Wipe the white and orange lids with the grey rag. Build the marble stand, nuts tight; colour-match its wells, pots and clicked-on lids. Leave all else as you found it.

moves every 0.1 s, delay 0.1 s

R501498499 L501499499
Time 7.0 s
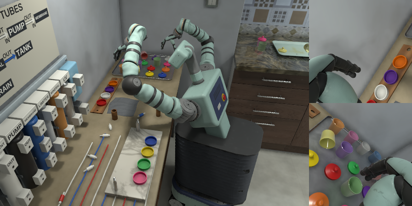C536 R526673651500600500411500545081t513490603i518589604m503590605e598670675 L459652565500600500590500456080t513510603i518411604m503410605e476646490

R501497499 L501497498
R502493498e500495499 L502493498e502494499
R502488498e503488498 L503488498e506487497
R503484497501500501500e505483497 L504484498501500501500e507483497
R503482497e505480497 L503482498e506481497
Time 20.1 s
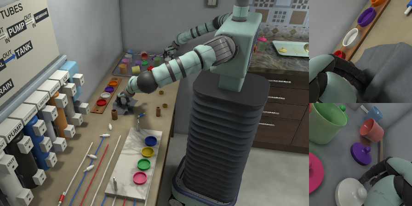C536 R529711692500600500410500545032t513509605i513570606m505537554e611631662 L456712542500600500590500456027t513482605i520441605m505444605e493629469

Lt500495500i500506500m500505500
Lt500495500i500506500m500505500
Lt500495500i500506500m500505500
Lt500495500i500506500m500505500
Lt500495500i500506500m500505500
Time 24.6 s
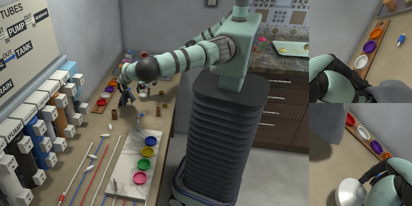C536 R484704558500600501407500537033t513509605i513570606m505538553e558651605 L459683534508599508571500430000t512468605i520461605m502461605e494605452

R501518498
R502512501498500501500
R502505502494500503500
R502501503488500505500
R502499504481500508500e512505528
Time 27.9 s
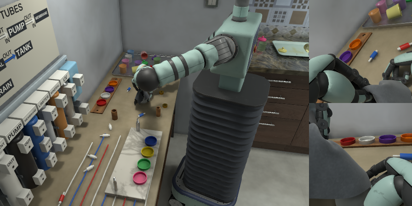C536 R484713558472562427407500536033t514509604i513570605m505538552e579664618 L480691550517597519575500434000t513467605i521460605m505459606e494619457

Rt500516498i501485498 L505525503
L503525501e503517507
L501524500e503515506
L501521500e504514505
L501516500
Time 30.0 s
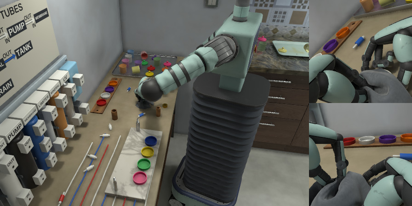C536 R484713558472562427407500536032t513509604i513570605m505538552e578663618 L481709552517597520575500434000t513467605i521461605m505460606e497633463

L514500492
L524501490
L524501494
L507501499
L487500503
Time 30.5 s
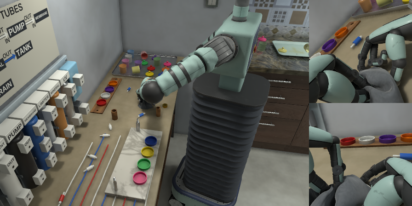C536 R484713558472562427407500536032t513509604i513570605m505538552e579664619 L484709551517597520575500434000t513467605i521460605m505460606e499636460

L478500509
L480501512
L496501503
L514501493
L524501491
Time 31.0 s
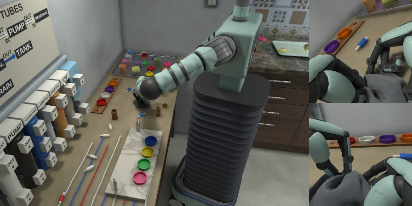C536 R484713558472562426407500536032t513509604i513570605m505538552e578663618 L479709553517597520575500434000t514467605i521460605m505460606e497634464

L525501494
L507501499
L488500502
L487500502
L495500502
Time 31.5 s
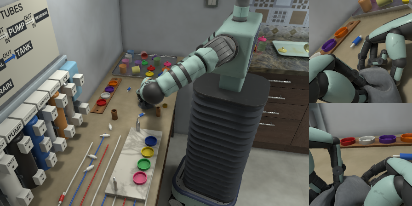C536 R484713558472562427407500536032t513509604i513570605m505538552e578663618 L483709551517597520575500434000t514467605i521460605m505461606e499635460

hold
hold
hold
L499500501
L491500507
L485500511
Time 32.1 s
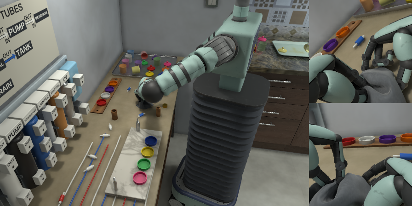C536 R484713558472562427407500536032t513509604i513570605m505538552e578663618 L482709551517597520575500434000t514467605i521460605m505461605e498635461

L497501503
L514501493
L524501491500501500500
L525501494
L507501498
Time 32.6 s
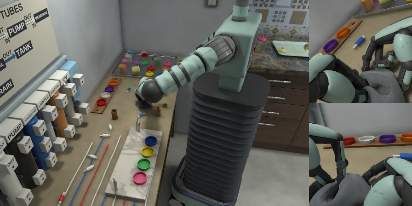C536 R484713558472562426407500536032t513509604i513570605m505538552e579664618 L483709552517597520575501434000t514467605i521460605m505461605e499636460

L486501503
L478500509
L481501512
L496501503
L514501491
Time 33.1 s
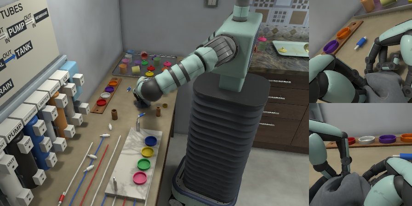C536 R484713558472562427407500536032t513509604i513570605m505538552e578663618 L479709553517597520575500434000t514467605i521460605m505461605e497634464

L524501490
L524501494
L506501498
L486501503
L478501509
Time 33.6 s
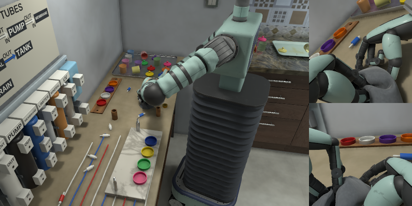C536 R484713558472562427407500536032t513509604i513570605m505538552e578664618 L485709551517597520575501434000t514467605i521460605m505461605e500637459

L480501511
L496501503
L514501492
L524501490
L524501494
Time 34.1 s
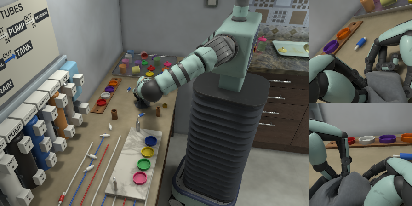C536 R484713558472562426407500536032t514509604i513570605m505538552e578664618 L480709553517597520575500434000t514467605i521460605m505461605e498636461

L506501498
L486501502
L478501509
L481501512
L497501503
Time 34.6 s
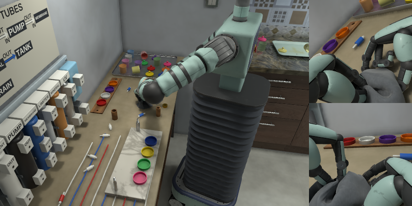C536 R484713558472562427407500536032t513509604i513570605m505538552e578663618 L480709553517597520575500434000t514467605i521460605m505461605e498636462

L514501491
L524501489
L524501494
L505501498
L486501503
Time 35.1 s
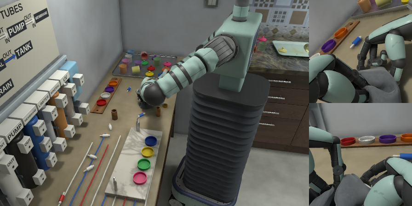C536 R484713558472562427407500536032t513509604i513570605m505538552e579664618 L486709551517597520575501434000t514467605i521460605m505461605e501638459

L478501509
L481501512
L497501503
L514501491
L524501489
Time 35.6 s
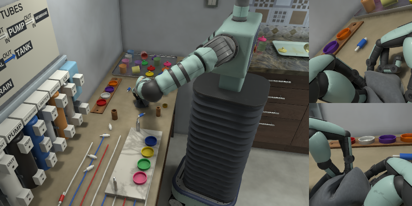C536 R484713558472562426407500536032t514509604i513570605m505538552e578664618 L478709554517597520575500434000t514467605i522460605m505461605e498636463

L525501494
L507501499
L486501503
L478501509
L481501512
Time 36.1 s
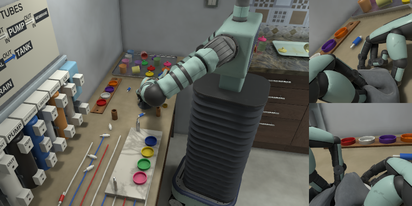C536 R484713558472562427407500536032t513509604i513570605m505538552e578664618 L483709551517597520575501434000t514467605i522460605m505461605e500638460

L497501502
L514502491
L524501489
L524501494
L505501499
